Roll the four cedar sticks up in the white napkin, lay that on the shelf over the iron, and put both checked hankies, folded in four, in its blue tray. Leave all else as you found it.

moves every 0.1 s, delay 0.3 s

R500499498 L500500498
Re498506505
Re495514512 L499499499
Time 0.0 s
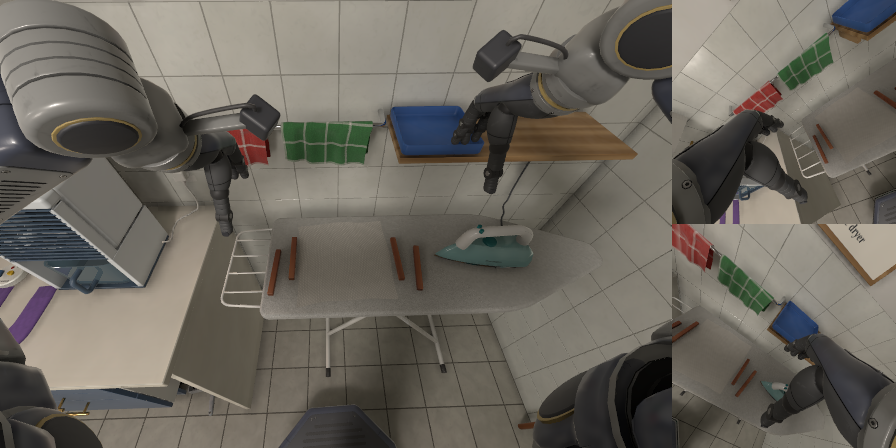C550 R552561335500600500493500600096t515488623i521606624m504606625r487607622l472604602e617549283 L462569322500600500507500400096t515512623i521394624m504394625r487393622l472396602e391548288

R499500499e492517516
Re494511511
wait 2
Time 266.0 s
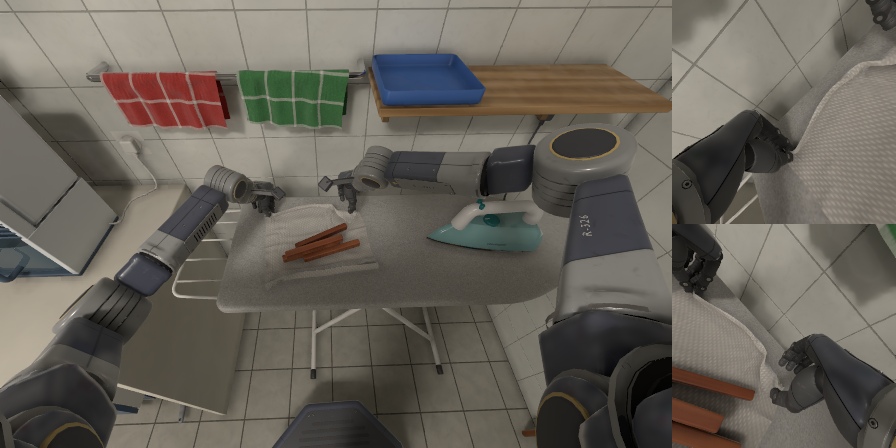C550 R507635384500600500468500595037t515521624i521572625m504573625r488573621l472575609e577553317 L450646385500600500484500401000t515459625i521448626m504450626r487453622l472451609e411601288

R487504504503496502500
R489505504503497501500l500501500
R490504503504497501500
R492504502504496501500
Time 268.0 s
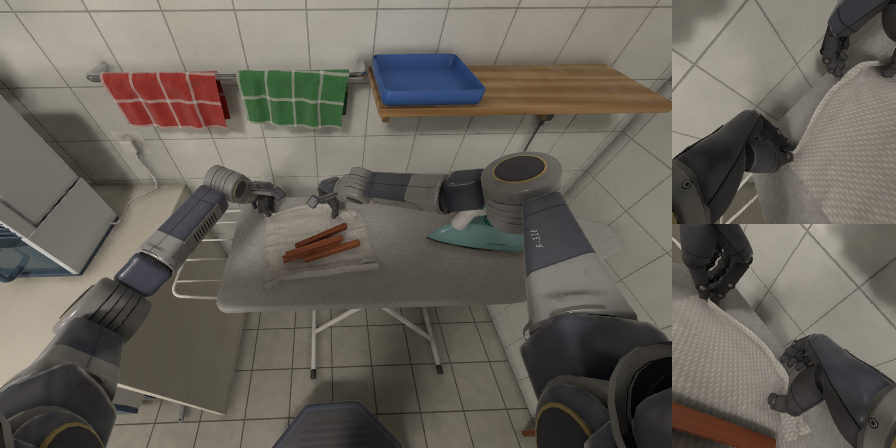C550 R494647391494599511456488589052t515513624i521580625m504580625r488581621l473583609e566564320 L450646385500600500484500401000t515459625i521448626m504450626r487453622l472451609e411601288

R510499503
R509500503
R508500504
R508499504
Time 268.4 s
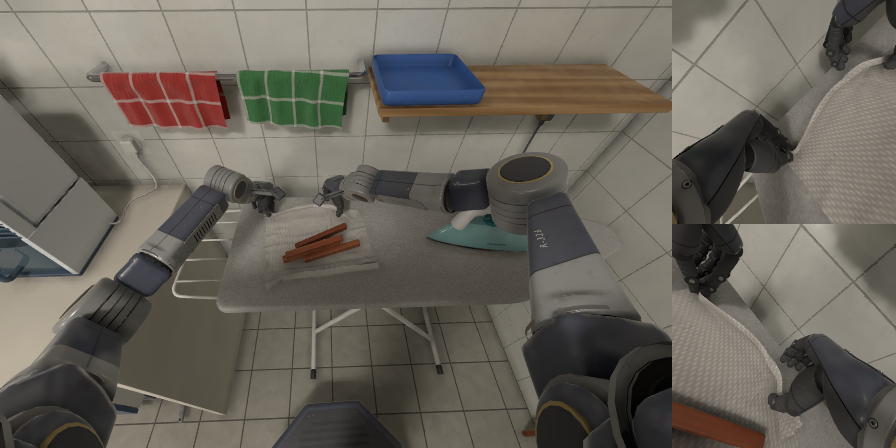C550 R498647393494599511456487589052t515513624i521580625m504580625r488581621l473583609e568564319 L450646385500600500484500401000t515459625i521448626m504450626r487453622l472451609e411601288

R509499504500501500500
R509499505
R508499505500501500500
R508499505500502500500
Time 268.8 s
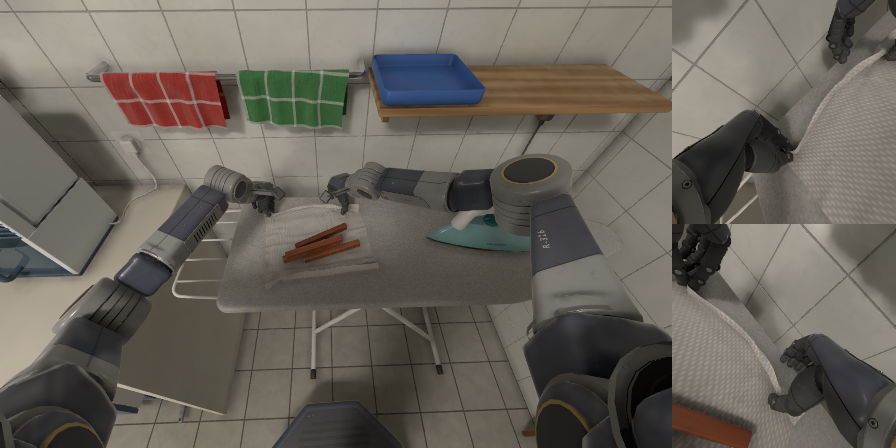C550 R502647396494599511456488589052t515513624i521580625m504580625r488581621l473583609e569565319 L450646385500600500484500401000t515459625i521448626m504450626r487453622l472451609e411601288

R508499505
R507499505
R507499506501501500500
R507499506
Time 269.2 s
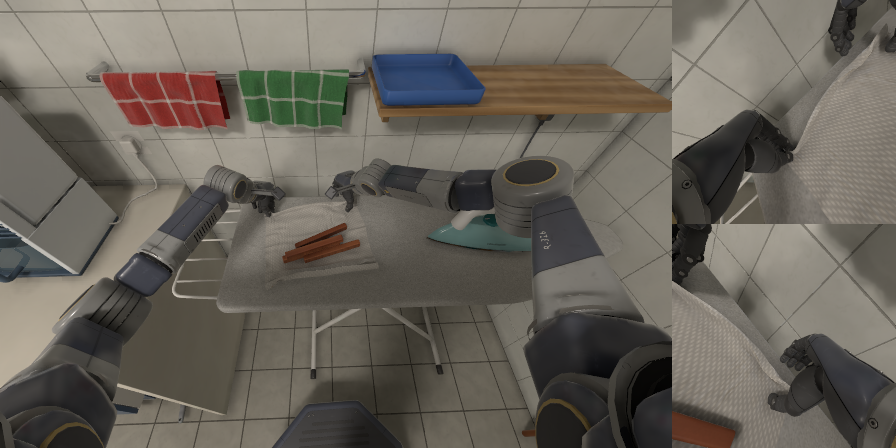C550 R505647399495599511458488590052t515513624i521580625m504580625r488581621l473583609e570565319 L450646385500600500484500401000t515459625i521448626m504450626r487453622l472451609e411601288

R507499506500501500500
R506499506500502500500
R506499506
R506499506500501500500
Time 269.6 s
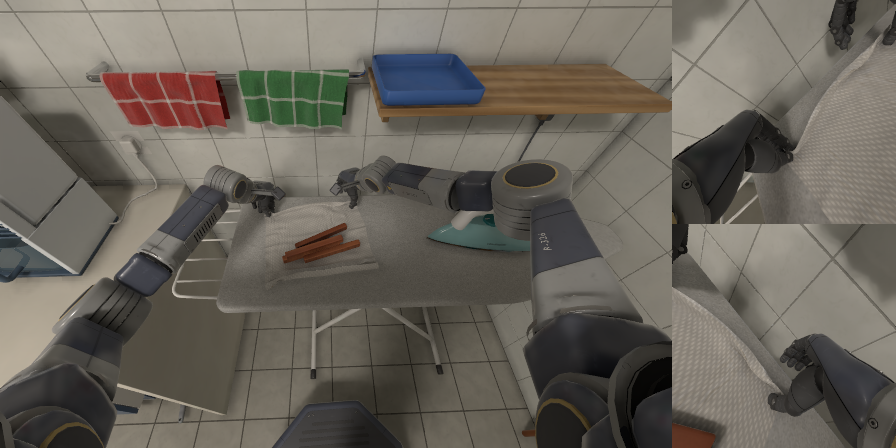C550 R509647402495599511459487590052t515513624i521580625m504580625r488581621l473583609e570567319 L450646385500600500484500401000t515459625i521448626m504450626r487453622l472451609e411601288

R506499507
R504499507500501500500
R503499503
hold
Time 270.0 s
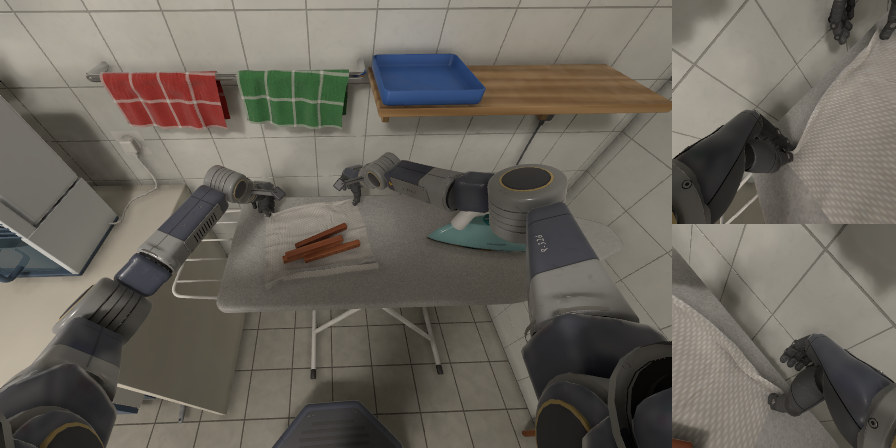C550 R511647406495599511461488591052t515513624i521580625m504580625r488581621l473583609e569569319 L450646385500600500484500401000t515459625i521448626m504450626r487453622l472451609e411601288

hold
R500499499
hold
hold
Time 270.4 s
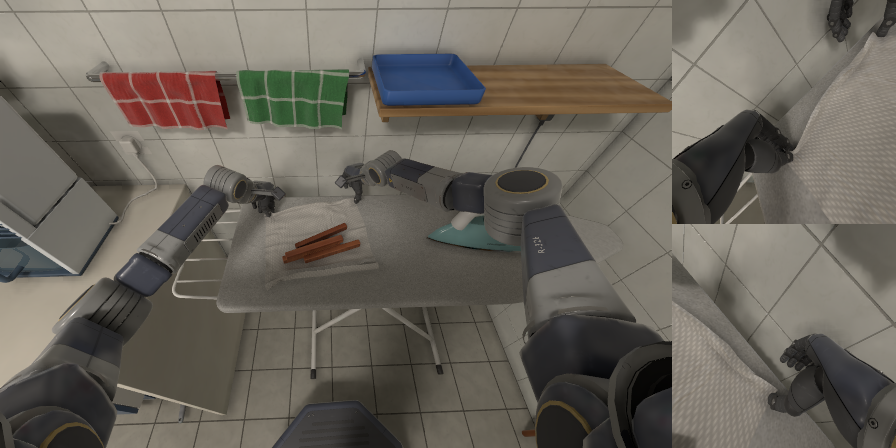C550 R512647407495599511462488592052t515513624i521580625m504580625r488581621l473583609e568570319 L450646385500600500484500401000t515459625i521448626m504450626r487453622l472451609e411601288

hold
hold
R500499497
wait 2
R500498498
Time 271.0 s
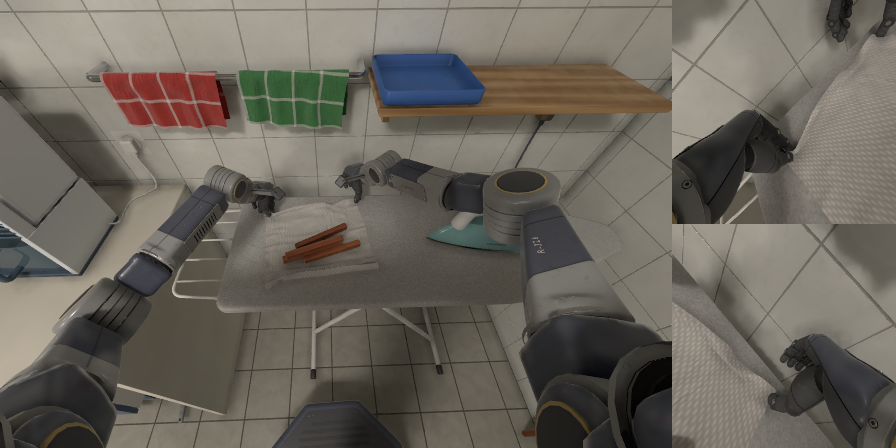C550 R512647408495599511462488592052t515513624i521580625m504580625r488581621l473583609e568570319 L450646385500600500484500401000t515459625i521448626m504450626r487453622l472451609e411601288

hold
hold
hold
R500497498t500505500i500495500m500495500r500495500l500495500 L500499500t503474488i499515494m501506496r500498500l500498500
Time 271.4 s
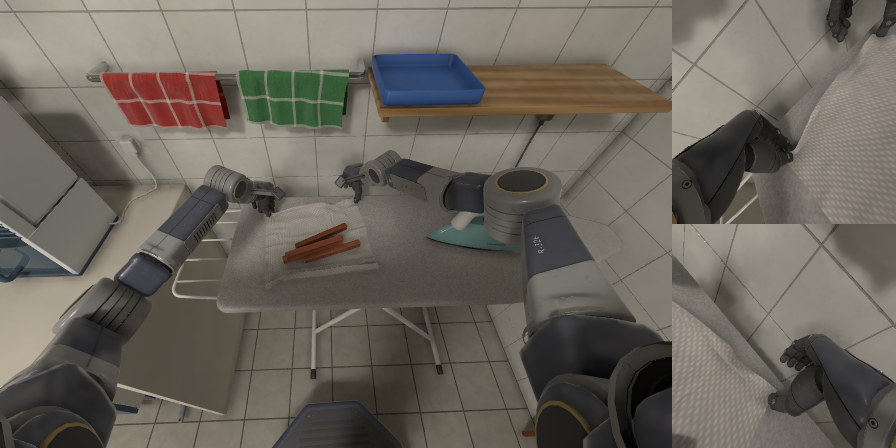C550 R512647407495599511462488592052t515513624i521580625m504580625r488581621l473583609e568570319 L450646385500600500484500401000t515459625i521448626m504450626r487453622l472451609e411601288

R500496498 L500499502t502492495i500501498m500495499r499489501l498491501
R501494497t500505500i500495500m500495500r500495500l500495500 L500499503t500513499i499485500m500481501r499476502l499479501
R501493497t500500501i500499500m500499500r500497500l500497500 L500499502t500521500i499481500m500479500r499477500l500478500
R500493497t500507499i500496499m500498499 L500499501t500524501i499480499m500483500r501485499
R500492497t500502500i500498500m500498500 Lt500513500i500490499l501492499
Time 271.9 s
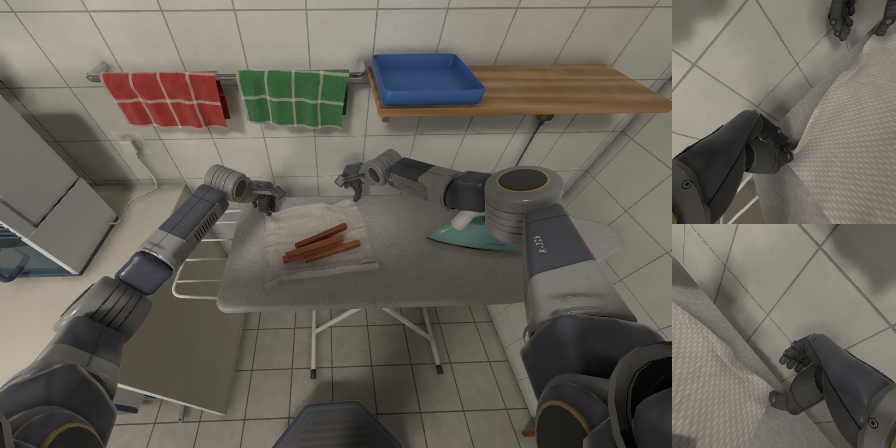C550 R512646407495599511462488592044t515517624i521576625m504576625r488576621l473578609e568569319 L450646386500600500484500401000t515458624i522446626m504447625r487446622l471445610e411600288

R501491495500501500500t500508499i500496500m500497500 L500498499t500504500i500497500r501498499l501497499
R501491492t500499500i500501500m500499500 L500496498
R502490489499501499500i500501500 L500494498
R503490486m500501500 L500493497
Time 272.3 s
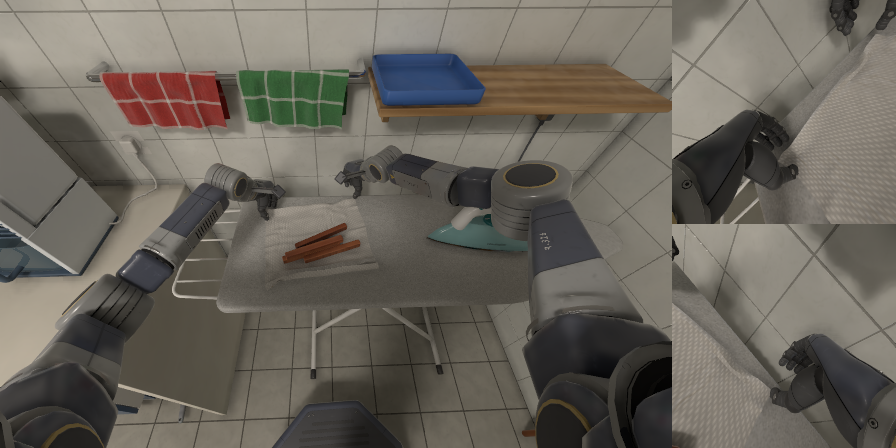C550 R512643407495599511462488592037t515521624i521573625m504574625r488574622l473576609e570567319 L450646387500600500484500401039t515480624i521426625m504427625r487427622l472425610e412600289

R503491485499501500500 L501492496500499500500
R502493484498502500500 L501491495500498500500
R503493484498502499500 L501488494500498500500
R503494482 L501488492500498500500
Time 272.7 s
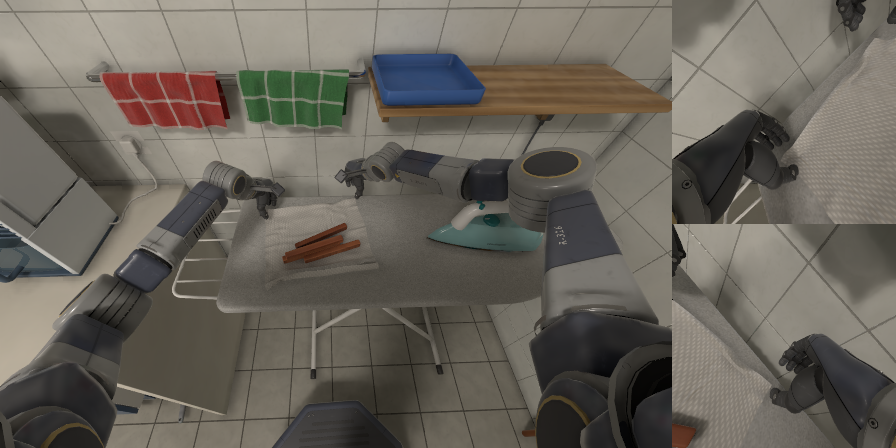C550 R513639402496599510463489592038t515521624i521573625m504573625r488574622l473576609e573562318 L449643386500600500484500401039t515480624i521427626m504426625r488426621l472425609e411600289

R504494481499501500500 L502488490500498500500
R504494480498502500500 L502490488500498500500
R504495478498502499500 L503492486500497500500
R503496476498502499500 L504493483499496500500e495502495
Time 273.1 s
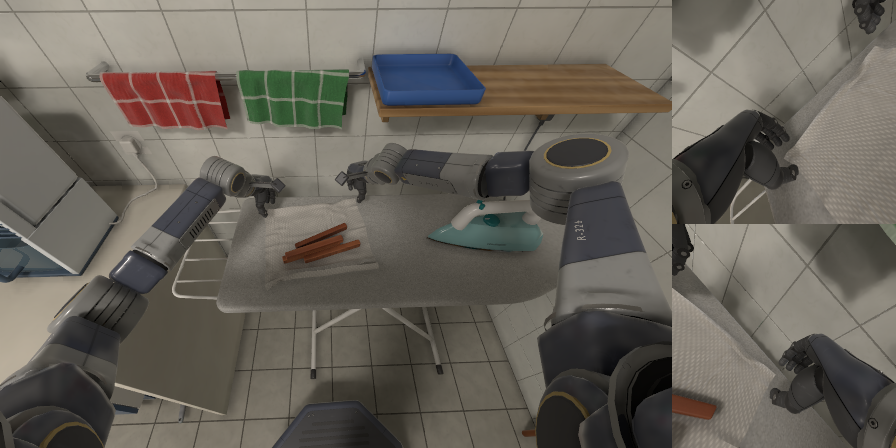C550 R514636395497600508465491593038t515520624i521573625m504573625r488574622l473576609e577556317 L450639383500600501487501401039t515480624i521427626m504426625r488426621l472425609e410599288

R503496473499502500500 L504494478499496500500e494503493
R504496472499502500500 L505494474500496500500
R504496470498502500500 L506495470500496500500
R504496470498502499500 L506495468500496500500
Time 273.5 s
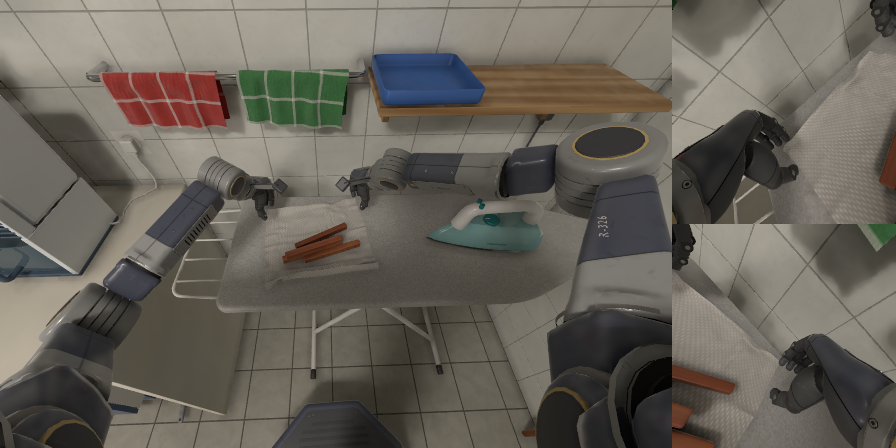C550 R516634385498600506469494595038t515520624i521573625m504573625r488574622l473576609e582551315 L451635377500600500492500400039t515480624i521427626m504426625r488426621l472425609e408600286

R503497470498502499500 L506496468500496500500
R503497471499502500500 L506497469499496500500e498508488
R503498473499502500500 L506498470499496500500e498507489
R502499475498502499500 L506498473500496500500
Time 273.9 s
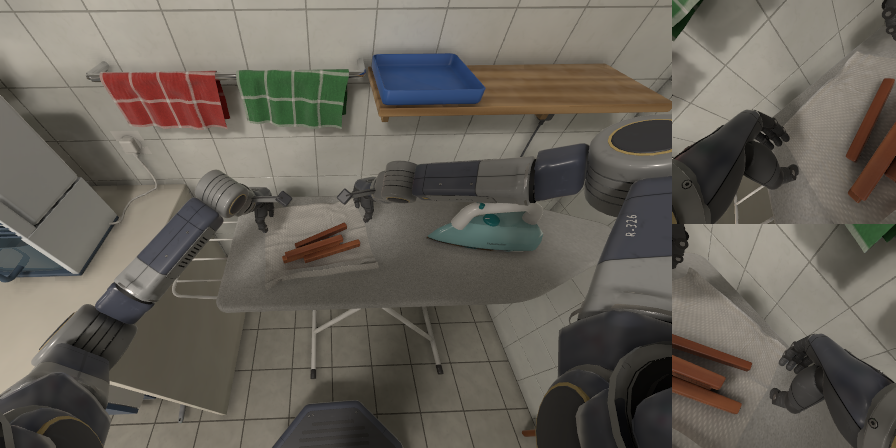C550 R518633373499600504472496596038t515520624i521573625m504573625r488574622l473576609e588547312 L454633364500600501499501400039t515480624i521427626m504426625r488426621l472425609e406605279

R502500477498502499500 L506500475500497500500
R502501478499502500500 L505501477499497501500
R503502479500502500500 L504501478499497500500
R502503479499502500500 L504502479500497500500
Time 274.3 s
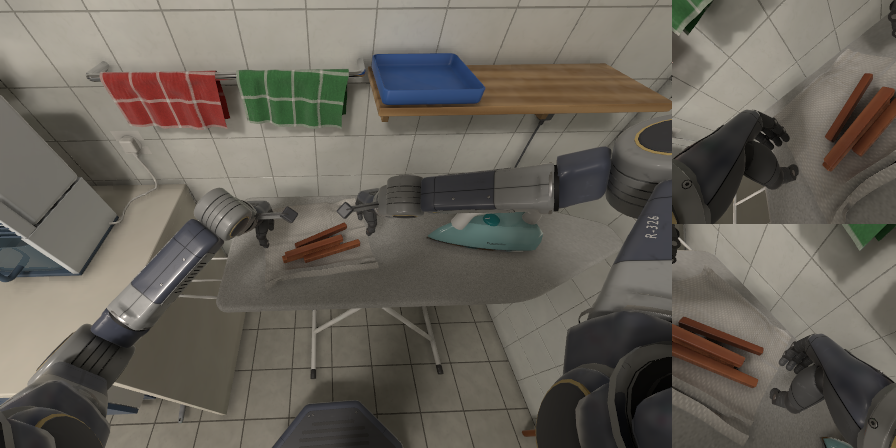C550 R519632361500600502475498597038t515520624i521573625m504573625r488574622l473576609e592545309 L457632352501600501505501400039t515480624i521427626m504426625r488426621l472425609e406610273

R502503480499502500500 L505503479500496500500
R502504481 L505504479499496500500e503506491
R501505482499501499500 L504505481500497500500e502505491
R501506482499502499500 L504506482500497500500
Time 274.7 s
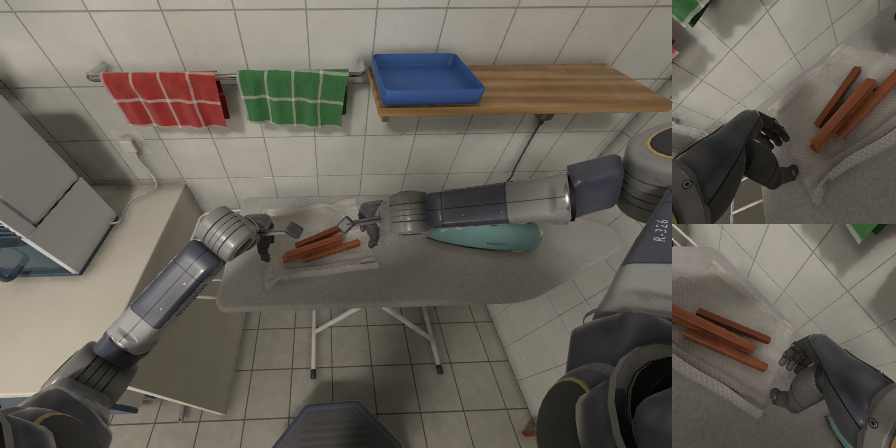C550 R520633352499600501478499598038t515520624i521573625m504573625r488574622l473576609e594546308 L459633342500600501510501400039t515480624i521427626m504426625r488426621l472425609e407614268

R501506483500502500500 L504507482500496500500
R501506486500502500500 L504506483500497500500
R501504491 L502504490499498500500
L501501496
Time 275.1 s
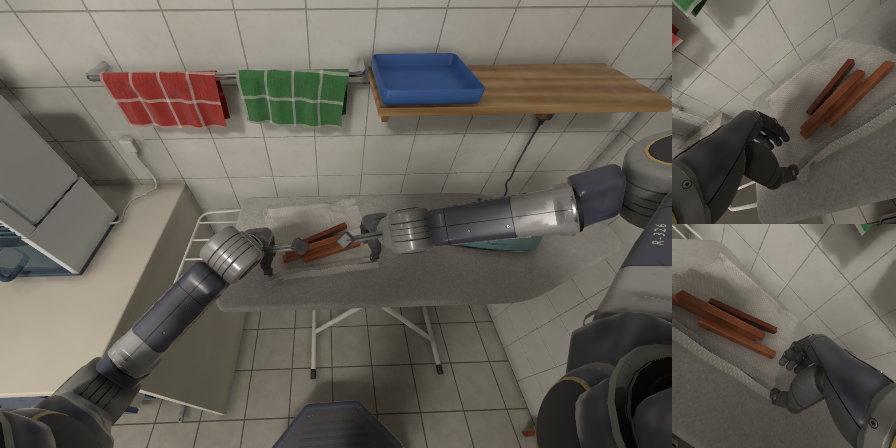C550 R521635345500600500481500598038t515520624i521573625m504573625r488574622l473576609e596548307 L461635334500600501516501401039t515480624i521427626m504426625r488426621l472425609e409617263

hold
hold
hold
hold
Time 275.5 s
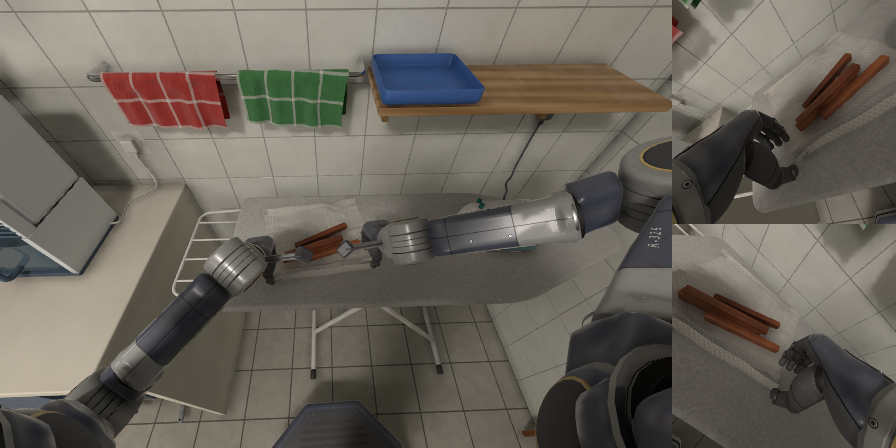C550 R521637342500600500482500598038t515520624i521573625m504573625r488574622l473576609e596550307 L461637331500600500518500402039t515480624i521427626m504426625r488426621l472425609e411620260

hold
R500500500
hold
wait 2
R499505500 L500505500500499500500
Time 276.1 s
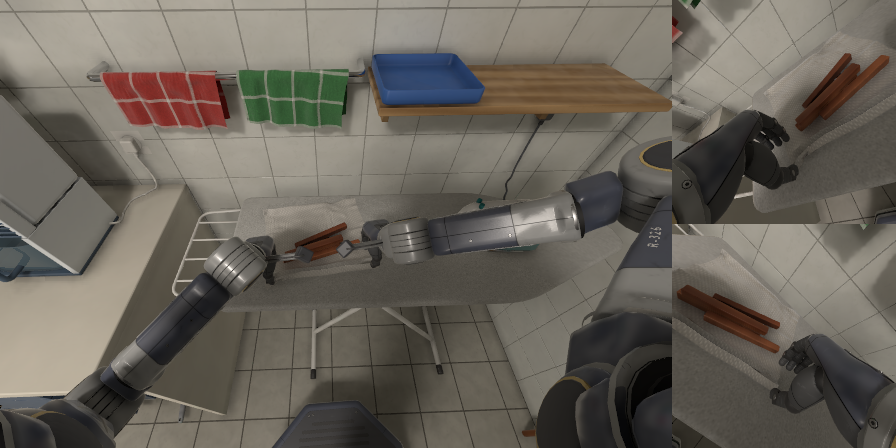C550 R521637342500600500482500598038t515520624i521573625m504573625r488574622l473576609e596550307 L461637331500600500518500402039t515480624i521427626m504426625r488426621l472425609e411620260

R499510501 L501511501500498500500
R499511502500501500500 L501512501501498500500
R499510502 L501510500501498500500
R500510501 L501509500500498500500
R500509501 L501509500500498500500
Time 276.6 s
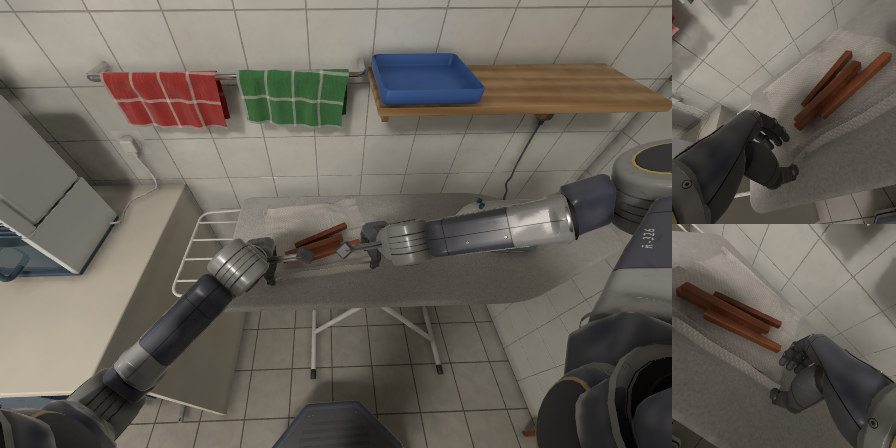C550 R521639343500600500482500598038t515520624i521573625m504573625r488574622l473576609e595552308 L462639331500600500520500402039t515480624i521427626m504426625r488426621l472425609e412620259

R499507501 L501508500500498500500e501500500
R500506500500501500500 L500507500500498500500e500499501
R500506499 L500505500
R500505499 L500505499500499500500
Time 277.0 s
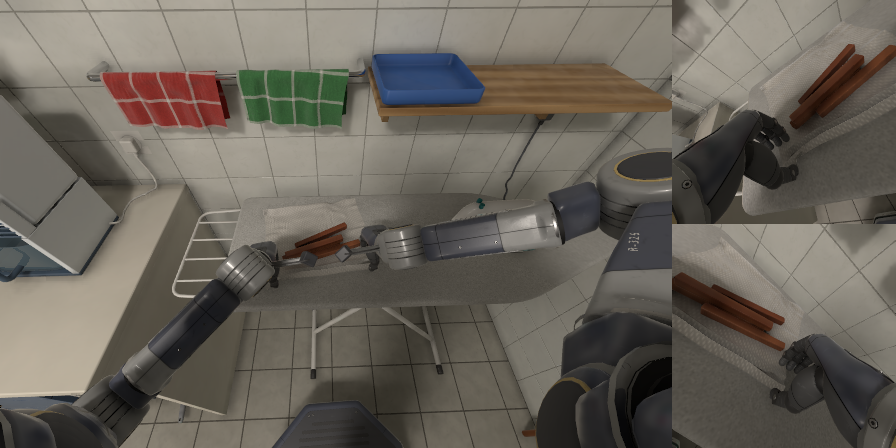C550 R521644344500600500483500599038t515520624i521573625m504573625r488574622l473576609e594555309 L462644332500600500523500403039t515480624i521427626m504426625r488426621l472425609e413622257

R500504499 L500505498
R500504499 L500504498
R500503499 L500503499
R500502499 L500503499
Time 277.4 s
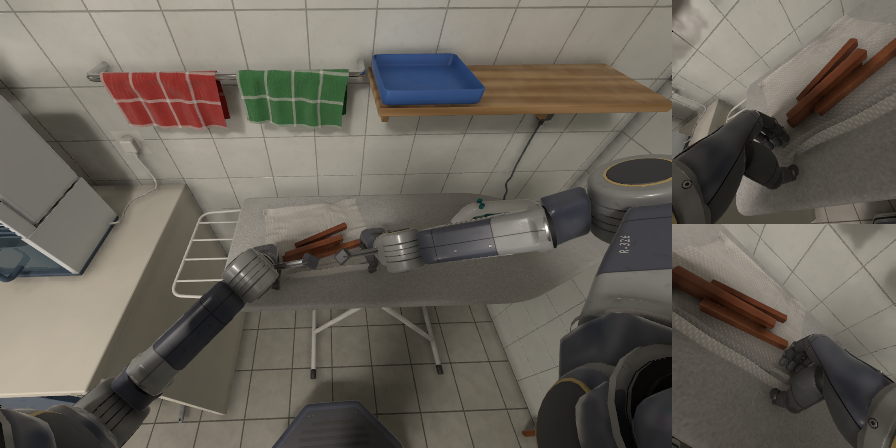C550 R521647344500600500484500599038t515520624i521573625m504573625r488574622l473576609e594558309 L462647332500600500525500403039t515480624i521427626m504426625r488426621l472425609e413622256

hold
hold
Rt500504500i500496500m500496500r500495500l500495500 Lt500494500i500506500m500505500r500505500l500506500
hold
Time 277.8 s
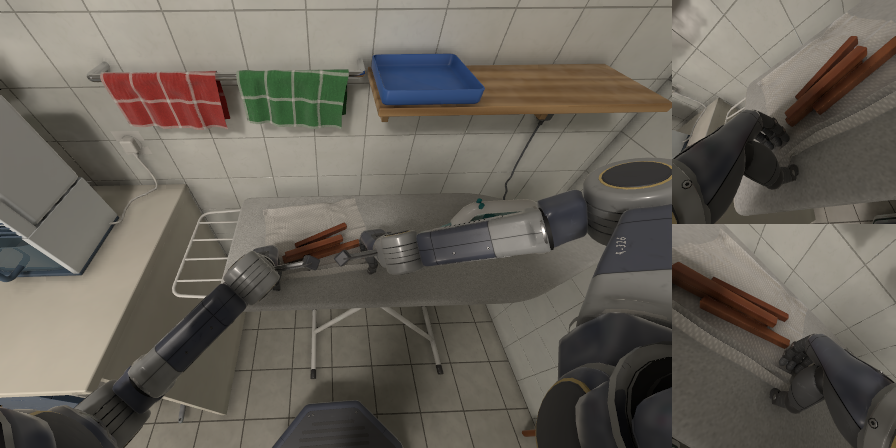C550 R521648344500600500484500599038t515520624i521573625m504573625r488574622l473576609e594559310 L462648332500600501525500403039t515480624i521427626m504426625r488426621l472425609e414622256

Rt500504500i500496500m500496500r500495500l500495500 Lt500494500i500506500m500505500r500505500l500506500
Rt500504500i500495500m500496500r500495500l500495500 L500503498t500495500i500502499m500505500r500505500l500505500
Rt500504500m500496500r500495500l500495500 Lt500496500m500505500r500505500l500505500
Rt500504500i500495500m500496500r500495500l500495500 Lt500496500m500505500r500505500l501505500
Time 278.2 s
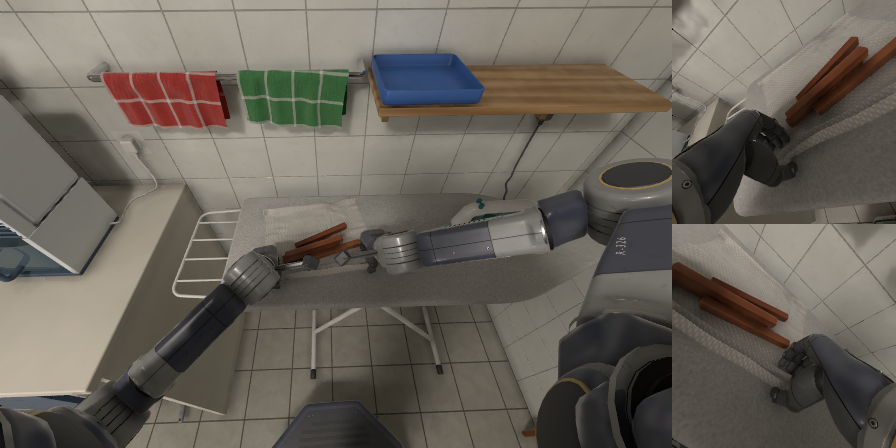C550 R521648344500600500484500599033t515523624i521571625m504570625r488570622l472572609e594559309 L462648333500600501525501403031t515475624i521429626m504431625r488430621l472430609e414622256

Rt500504500i500494500m500496500r500495500l500495500 Lt500496500m500505500r500505500l501505500
Rt500504500i500494500m500496500r500495500l500495500 Lt500496500i500499500m500505500r500505500l500505500
Rt500504500i500493499m500496500r500495500l500495500 Lt500495500m500505500r500505500l500504500
Rt500504500i500492499m500495500r500495500l500495500 Lt500494500m500505500r500505500l500505500
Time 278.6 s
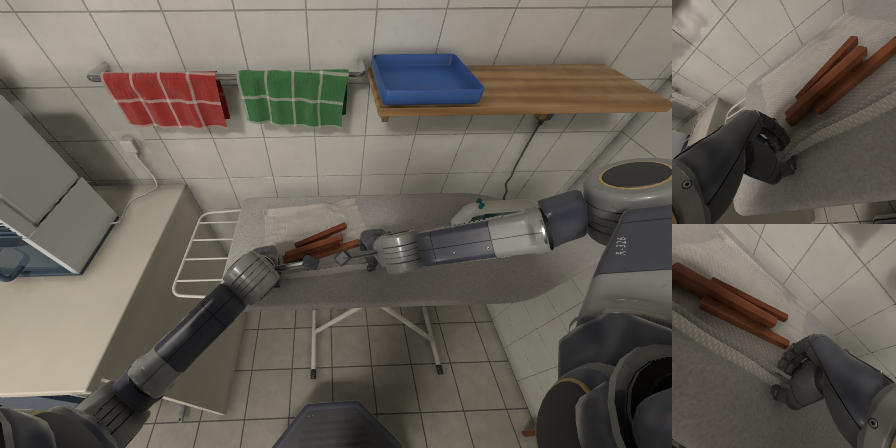C550 R521648345500600501484499599026t515527624i521569626m504566625r488564622l472566609e594559310 L462648332500600500525500403023t515471625i521430625m504436625r488436621l472436609e414622256

Rt500504500i500493499m500495500r500495500l500495500 Lt500494500m500505500r500505500l500505500
Rt500504500i500494500m500495500r500495500l500495500 Lt500492499m500506499r500505500l500505500
Rt500504500i500494500m500495500r500495500l500495500 Lt500491499m500506500r500505500l500505500
Rt500504500i500493500m500495500r500495500l500495500 Lt500491499m500505500r500505500l500505500
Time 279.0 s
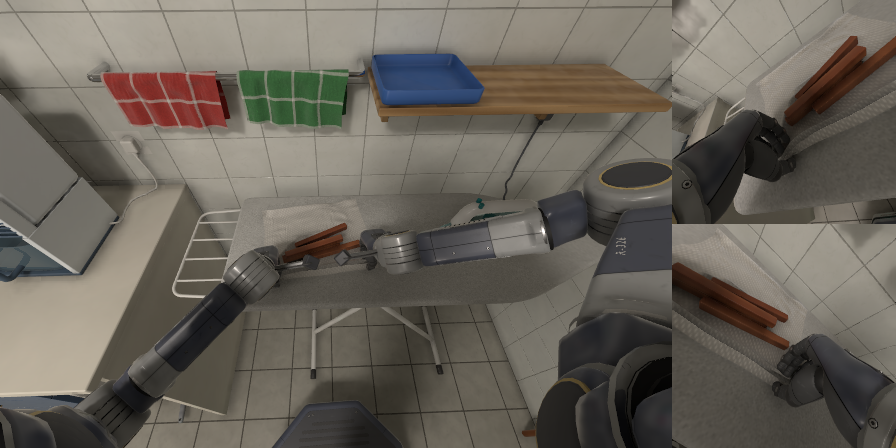C550 R521648345500600501484499599015t515532624i521563626m504560625r488558622l472559609e594559310 L462648332501600500525500403019t515469625i521429625m504441626r488443622l472442609e413622256

Rt500504500i500492499m500495500r500495500l501494500 Lt500492499m500505500r500505500l500505500
Rt500505500i500496499m500495500r500495500 Lt500491499m500506500r500505500
Rt500505500m500495500 Lt500491499
Rt500505500m500495500 Lt500491499
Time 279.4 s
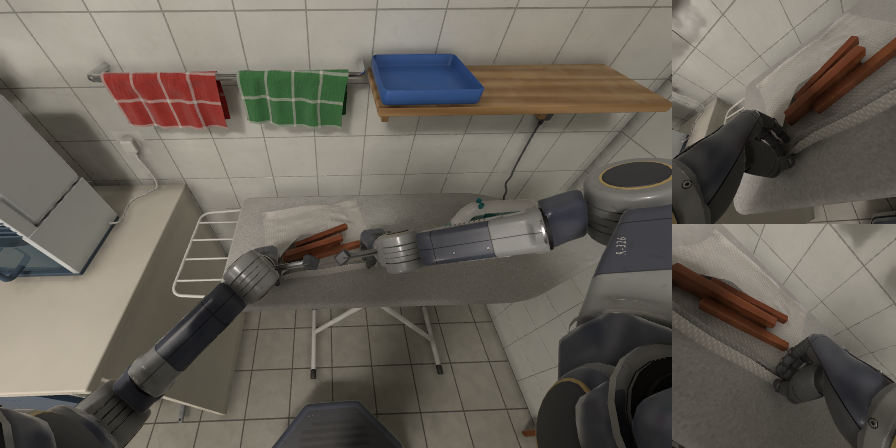C550 R521648345500600501484499599005t515536624i521559627m504554625r488551622l472553609e594559310 L462648332501600500525500403011t515464625i521429625m504448626r487449622l472449609e413622256

Rt500505500m500498500 Lt500493499m500502499r500496500l500498500
Rt500506500m500500499 Lt501485494i499506499m500505497r500493500l501493500
Rt499506499m500500499 Lt502475489i499511498m501508496r500494500
Rt500511496i500494498m501495498 Lt503469485i499514497m501510495l500496500
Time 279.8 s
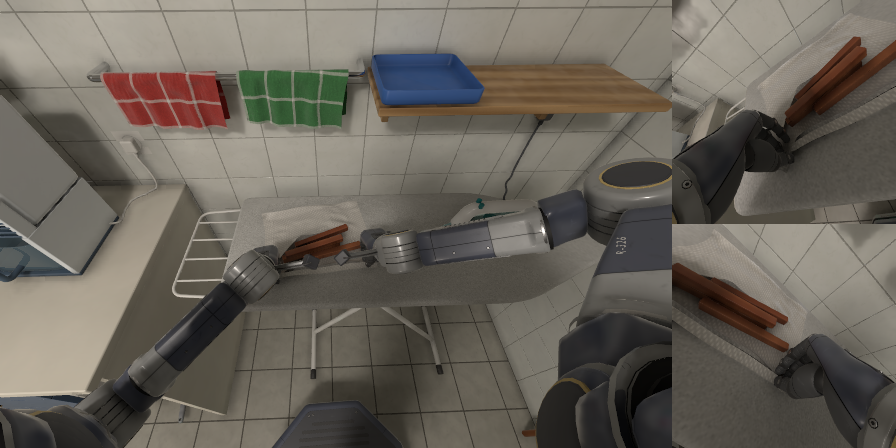C550 R521648345500600501484499599000t515540625i521556626m504550626r488547622l473549609e594559310 L462648332500600500525500403006t515461626i521429625m504451626r487453622l472451609e413622256

Rt502521491i499487496m501490497 Lt501477488
Rt503530485i499482493m501488495
Rt503526487 Li500511497r500501500l500501500
Ri498485493m501492496
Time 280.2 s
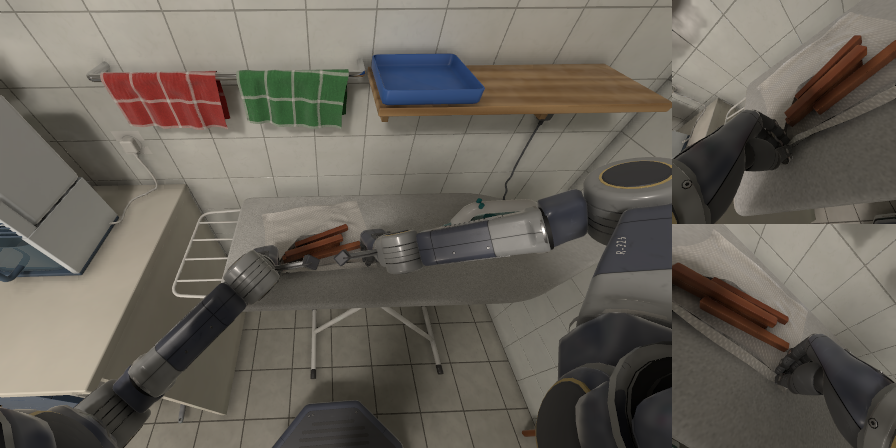C550 R521648345500600500484500599000t516545625i521555625m504551626r488547622l473549609e594558310 L462648332500600500525500403000t518448622i521434625m504455624r487446622l472445609e414622256

Rt504519490
Rt504514492i496489495
hold
Ri497488495
